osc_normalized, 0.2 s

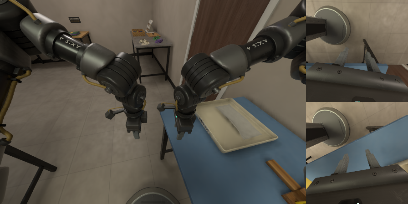R 377 -112 942, 1 0 -100, 100 -1 1, 51. L 380 68 943, 0 0 -100, 100 0 0, 51. Base. Head 0 43. Camera 132 0 1346, 73 0 -68, 0 -100 0

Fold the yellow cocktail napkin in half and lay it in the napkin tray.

[0.000, 0.000, 0.000, 0.000, 0.000, 0.000, 0.07, 0.000, 0.000, 0.000, 0.000, 0.000, 0.000, 0.07, -0.361, 0.000, 0.000, 0.000, 0.000]
